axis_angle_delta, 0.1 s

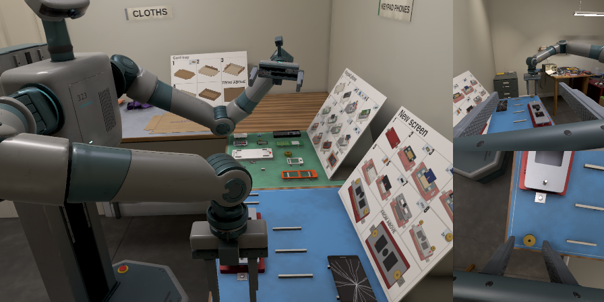R 625 -387 44, 0 0 -100, 98 22 0, 58. L 627 173 312, 4 -100 -7, -99 -5 12, 128. Camera 770 -853 576, -26 87 -42, 96 26 -7

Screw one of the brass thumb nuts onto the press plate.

right position: 0.1 0.0 -0.7; rotation: 0.04 0.11 -0.99 0.5; gripper: 3.7
left position: 0.0 0.0 0.0; rotation: -0.36 -0.93 0.05 0.1
